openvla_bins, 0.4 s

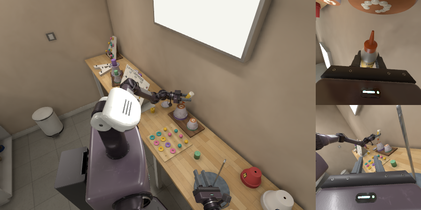R 195 318 764, -16 -64 75, 91 19 36, 33. L 243 -53 1246, 99 12 -12, 17 -67 72, 37. Base. Camera 1034, -4 -73 -68

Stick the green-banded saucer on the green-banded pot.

128 128 128 128 128 128 76 130 131 125 123 126 131 73 128 128 128
